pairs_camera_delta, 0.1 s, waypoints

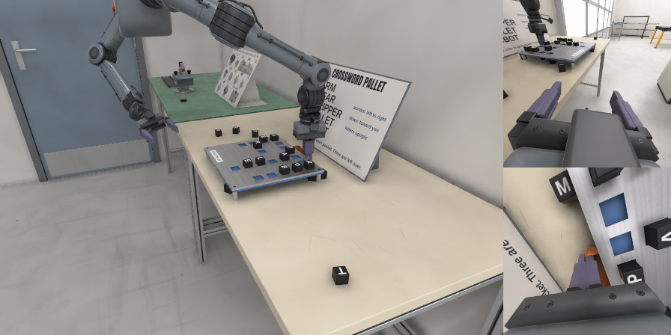R 191 -38 1098, 3 89 45, -98 10 -15, 2. L -336 -129 1235, 65 48 -59, -76 45 -48, 94. Base. Camera 1324, -2 -89 -45

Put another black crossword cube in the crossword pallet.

R: position x=+3 y=+3 z=-3 rotation rx=+0.7 ry=+20.4 rz=+9.7 grip=-2 | L: position x=+0 y=+0 z=+1 | base forward=+0 left=+0 turn_left=+0.0
